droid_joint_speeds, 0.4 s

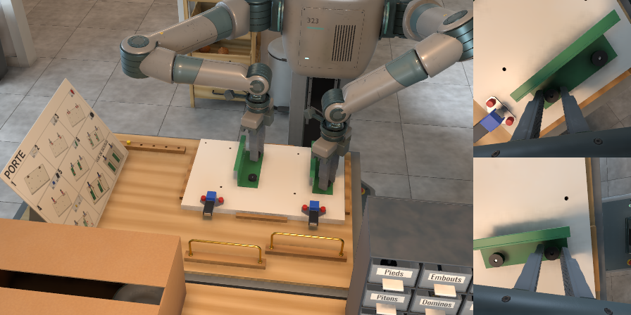R joints 91 46 -97 136 -94 86 -162, 426 -193 852, 0 0 -100, -95 30 0, 30. L joints 114 11 -126 109 -74 55 144, 527 17 852, 0 0 -100, -86 51 0, 30. Torso joints 625. Base. Camera 1725 -68 1935, -76 -11 -65, -13 99 -1

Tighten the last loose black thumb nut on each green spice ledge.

[0.00, 0.00, 0.00, 0.00, 0.00, 0.00, 0.00, 0.98, 0.00, 0.00, 0.00, 0.00, 0.00, 0.00, -0.01, 0.97, 0.000, 0.000, 0.000, 0.000]
